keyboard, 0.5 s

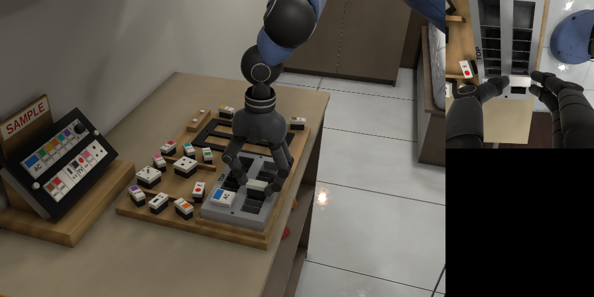R 69 588 795, 0 100 0, 94 0 -33, 40, tips 0 -32 176, 15 30 178, -15 30 178. Base. Camera 697, -1 54 84, 100 1 0

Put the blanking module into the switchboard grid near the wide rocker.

> a2 f8 l1 x16 thumb 0 6 -2 index 0 -4 -2 middle 0 -6 -2
